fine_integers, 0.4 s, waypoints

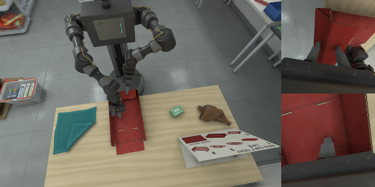R 705 -31 17, 35 0 -94, 0 -100 0, 0. L 531 48 87, 47 -26 -85, 88 0 48, 44. Base. Camera 1033 98 995, -45 5 -89, 15 99 -2
70505,-3067,1747,-30882,-40,-5599,0,53063,4849,8659,18929,17767,2325,4406,0,0,0

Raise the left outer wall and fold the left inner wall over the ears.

70429,-3144,716,-30832,-33,-5885,0,52990,4787,7971,18163,16662,3806,4421,6,0,3
